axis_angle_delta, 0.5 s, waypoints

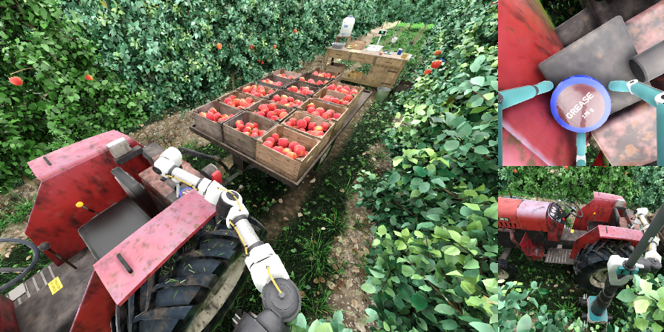R 726 -356 1068, -5 0 -100, 52 -86 -2, 98, tips 0 -55 200, 48 28 199, -48 28 200. Base. Head -52 44. Camera 42 -73 1933, 44 -56 -70, -79 -62 0

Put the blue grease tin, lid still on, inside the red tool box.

position: 0.0 0.0 -0.1; rotation: 0.34 -0.94 0.05 0.1; gripper: 7.0; thumb: 0.0 1.5 0.0; index: -1.4 -0.8 0.0; middle: 1.2 -0.7 0.0
base: 0.0 0.0 0.0
